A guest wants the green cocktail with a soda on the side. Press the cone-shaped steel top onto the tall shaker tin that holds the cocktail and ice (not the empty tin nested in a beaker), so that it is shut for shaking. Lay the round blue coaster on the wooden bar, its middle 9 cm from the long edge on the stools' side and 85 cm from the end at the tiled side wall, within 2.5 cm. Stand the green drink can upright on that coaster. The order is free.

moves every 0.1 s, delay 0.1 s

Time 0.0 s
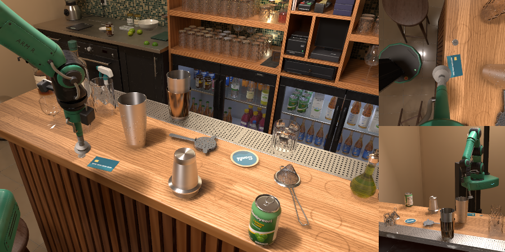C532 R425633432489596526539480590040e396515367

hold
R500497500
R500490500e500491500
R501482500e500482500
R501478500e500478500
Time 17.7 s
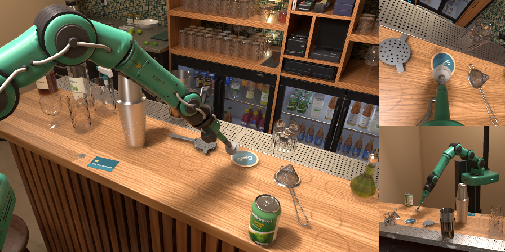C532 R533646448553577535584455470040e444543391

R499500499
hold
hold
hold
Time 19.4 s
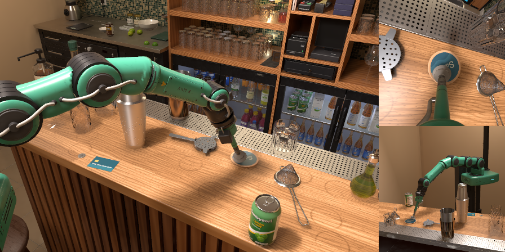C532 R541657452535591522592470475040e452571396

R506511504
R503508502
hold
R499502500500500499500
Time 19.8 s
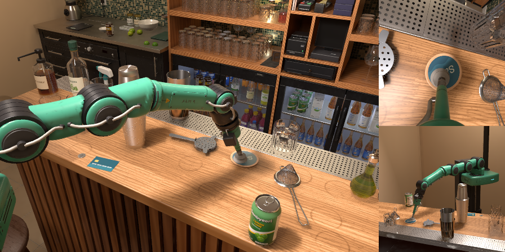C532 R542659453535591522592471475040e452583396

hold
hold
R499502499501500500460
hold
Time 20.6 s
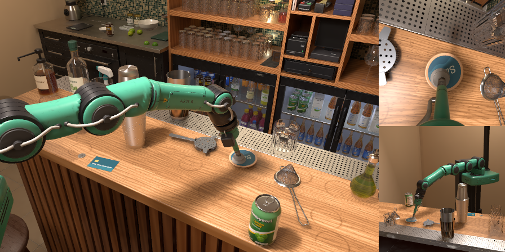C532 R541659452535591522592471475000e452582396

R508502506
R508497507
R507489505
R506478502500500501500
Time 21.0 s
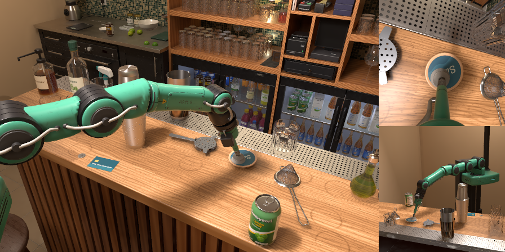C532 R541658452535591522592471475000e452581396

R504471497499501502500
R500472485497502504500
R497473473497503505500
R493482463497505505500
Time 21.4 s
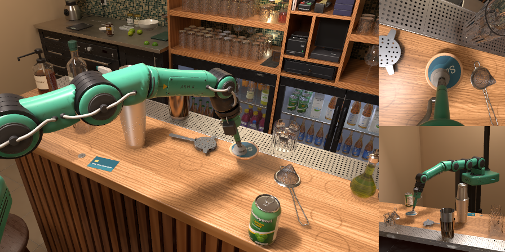C532 R539646445530594518593476473000e453570394

R491488457498506503500
R488496453499506501500
R487498450500506500500
R486502449500507500500
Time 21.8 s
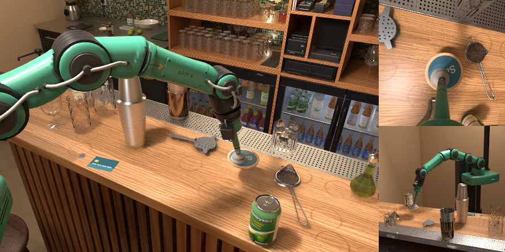C532 R534643425528595514591478466000e450548385

R487505452500507500500
R489509458500507499500
R491513465500506499500
R494517475500504499500
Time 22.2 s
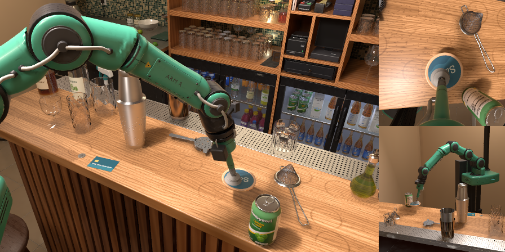C532 R529646406529595511588479457000e448538376

R496521485500503499500
R499517493
R500508498500501498500
R502501501
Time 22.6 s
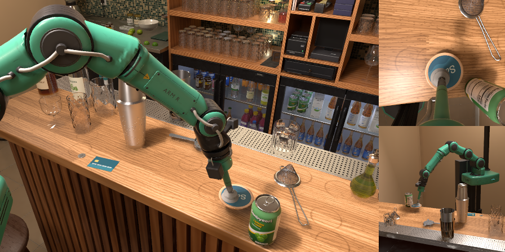C532 R528652402528595510587479455000e449539375

R501500502500500498500
hold
hold
R502505502
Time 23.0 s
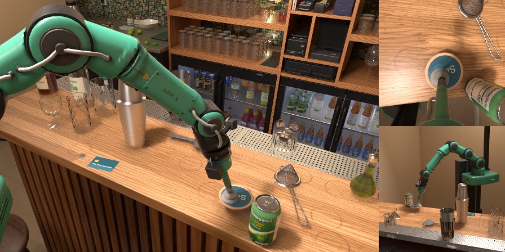C532 R528652402529595510586478455000e449539375

R502511503
R501516503501499498500
R502516503
R502515502501500498500
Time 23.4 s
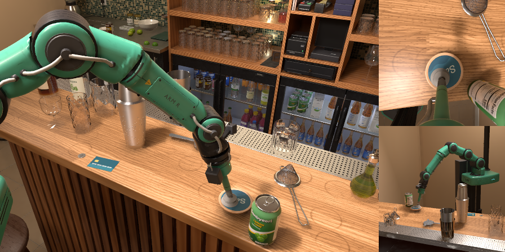C532 R528657402529595510587478455000e451542376

R502512502
R501508501
hold
hold
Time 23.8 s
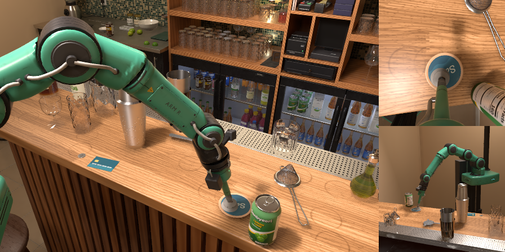C532 R528660402530595511586478455000e452544376

R500504501500500500530
hold
hold
hold
R499500501
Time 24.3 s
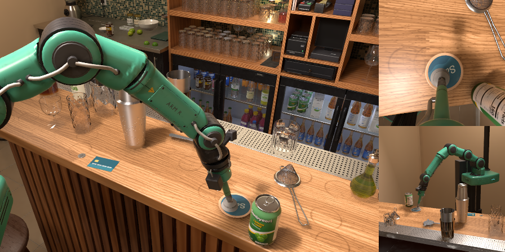C532 R529661402529595510587478455040e451544376

R497494500
R497487500
R497479499501500496500
R497471497503500492500
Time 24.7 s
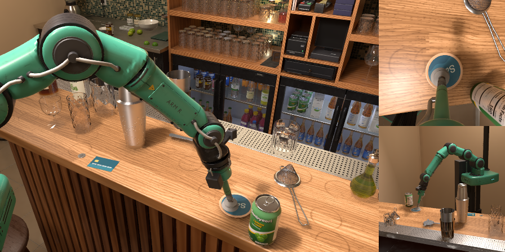C532 R528657402530595511586478455040e449540375

R497462494504501488500
R497457489504502486500
R499454482505504484500
R503454476505505484500
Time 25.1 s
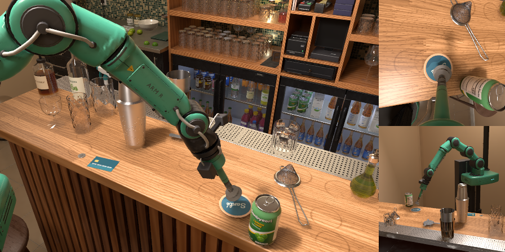C532 R527642399547587515580465452040e439525370

R506458471503506489500
R508464469501506494500
R509472469500506498500
R509478470500506500500
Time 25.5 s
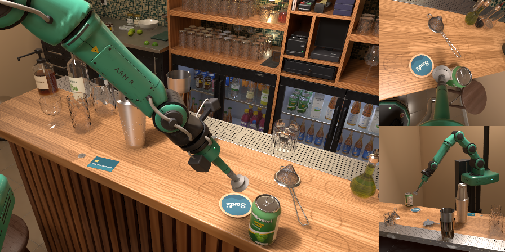C532 R530625387560579514570457444040e431517364

R508483474500505500500
R506486479500504500500
R502493488
R500497496499501500500
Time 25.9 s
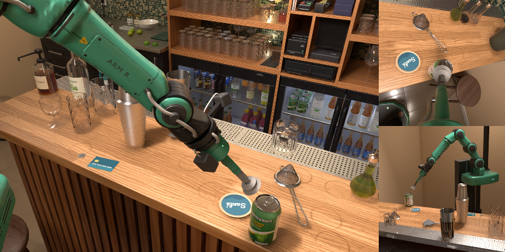C532 R533619377561579511567457439040e430516360

hold
hold
hold
hold
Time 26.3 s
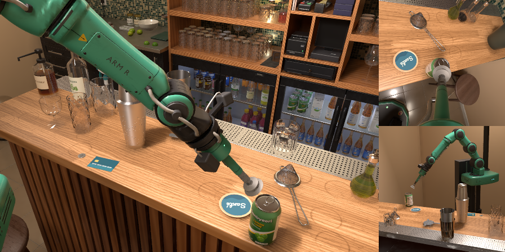C532 R533619376561579510566456439040e430516360

hold
hold
R499500502
hold
hold
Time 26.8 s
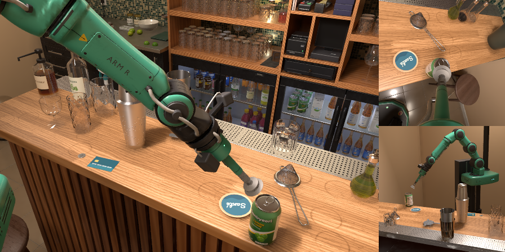C532 R533619377561579510566456439040e430516360

hold
R507505501499500508500
R514510502498501515500
R517515502497501519500
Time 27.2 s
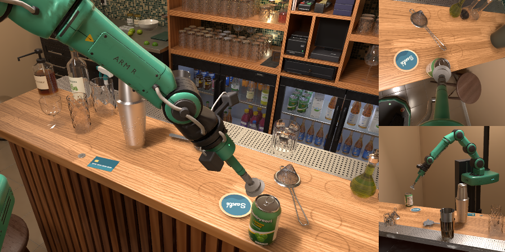C532 R536621377552585508570463439040e435520361

R515518503497500519500
R513519503498500516500
R510520502498500511500
R507517502499500505500
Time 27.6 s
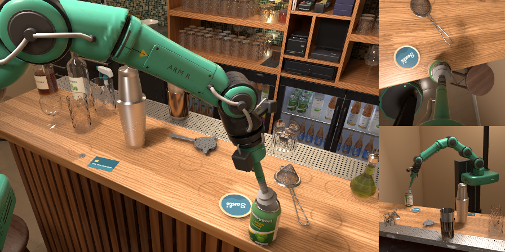C532 R542628378532594505577477440040e446530363

R505513502
R503507502
R500504501
hold
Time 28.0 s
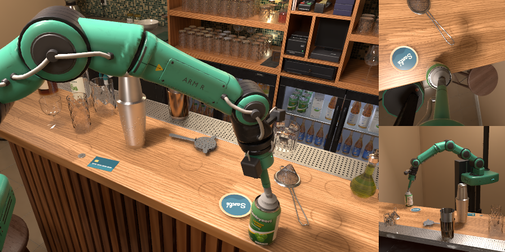C532 R545632378530595505577479440040e451538364

hold
R498501500500500500460
hold
hold
R498500501
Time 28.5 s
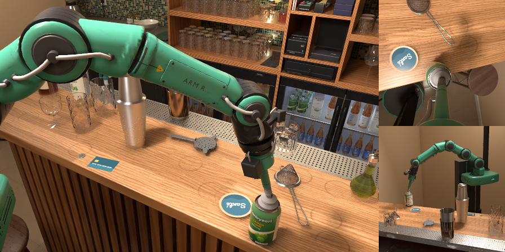C532 R545633378529595505577479440000e451538364

hold
hold
hold
R505494502
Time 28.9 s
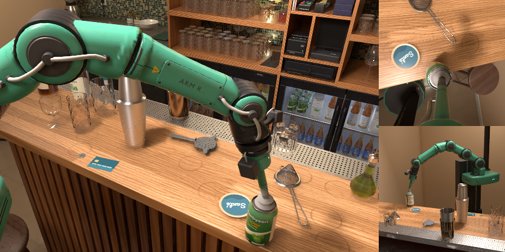C532 R543633378529596505578480440000e452539364

R502488502
R500480505500499498500
R496477510500498498500
R493478521500496498500
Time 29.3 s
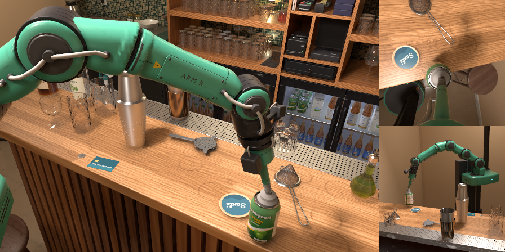C532 R543627379529596505578479441000e450536364

R489483530500495499500
R486490537500493499500
R485495538500493499500
R486499535501493499500
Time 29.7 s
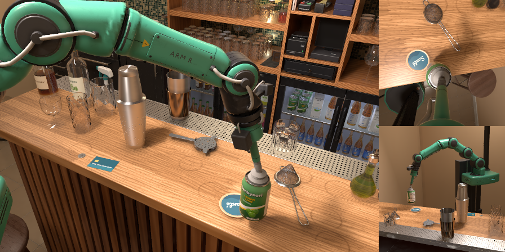C532 R538621391529595507582479448000e445531369

R488501530501494499500
R491505523501495499500
R494509517500497499500
R498507511
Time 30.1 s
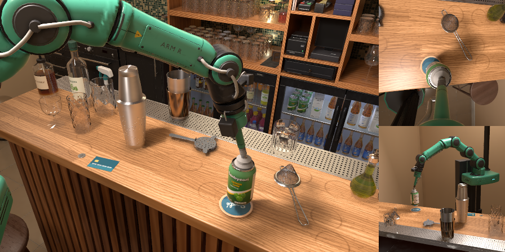C532 R533623402528595510586479454000e444530373

hold
R501499502
hold
R501501501
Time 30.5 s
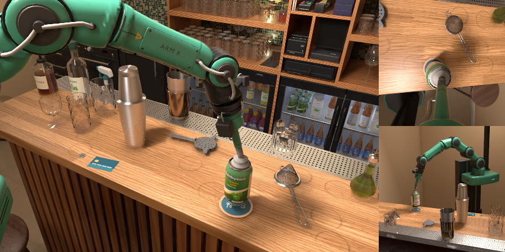C532 R532624403528595510587479455000e444531373

R502508502
R503515502
R502517502
R502514502500500499500
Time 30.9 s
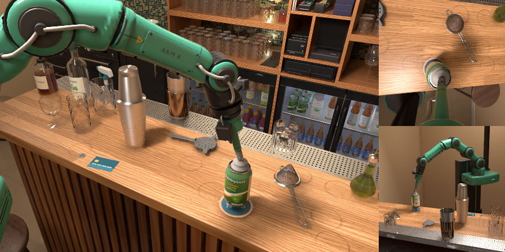C532 R532628403528595510587479455000e445533374

R501507501
hold
hold
R501503502499500500530
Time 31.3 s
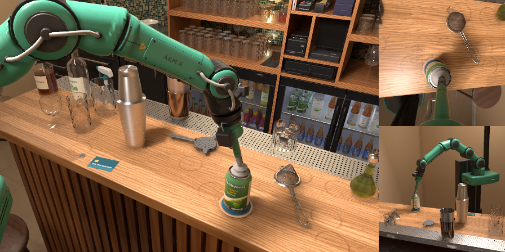C532 R532630403528595510587479455000e446533374

hold
hold
hold
R498497500
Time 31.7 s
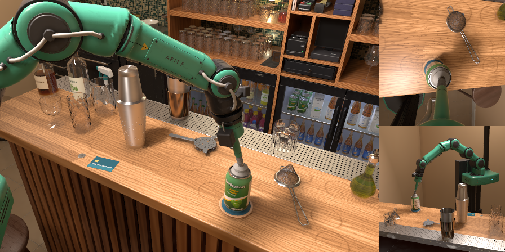C532 R533631404528596509587479455040e445533374

R497490499
R495482499501500498500
R493474498503500494500
R484470495504500489500
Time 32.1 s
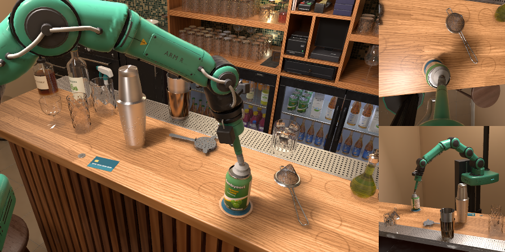C532 R532626403530595510586478455040e441528372

R470473491505500486500
R461479488505500485500
R459487487504500486500
R462492488504500488500
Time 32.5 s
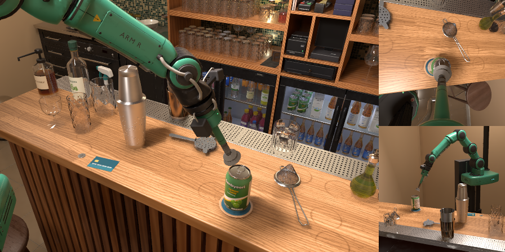C532 R520616399548586516580464452040e422512366

R468495490504500490500
R479497493502500493500
R491499497
R498499501500500500500
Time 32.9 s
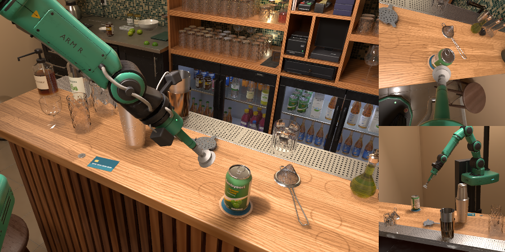C532 R509614395559578520575456451040e412508363

hold
hold
R500500500
hold
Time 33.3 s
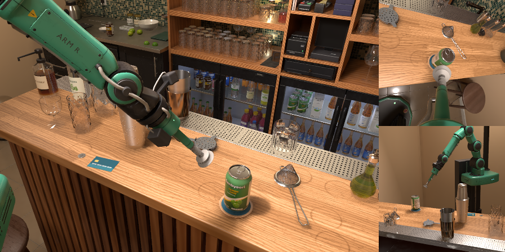C532 R509614395559578520575456451040e412508363

hold
hold
hold
hold
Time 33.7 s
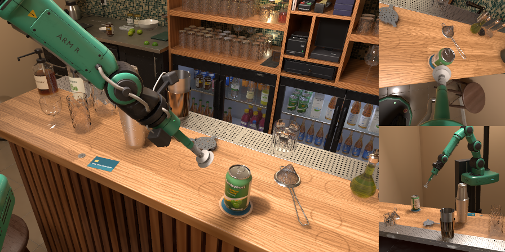C532 R509614395559578520575456451040e412508363

hold
hold
hold
hold
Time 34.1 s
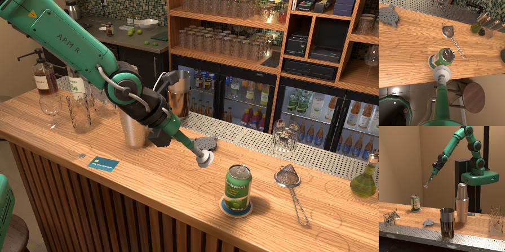C532 R509614395559578520575456451040e412508363

hold
hold
hold
hold
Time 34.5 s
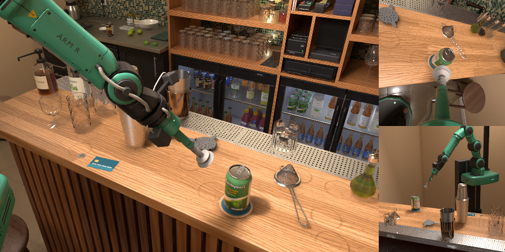C532 R509614395559578520575456451040e412508363

done
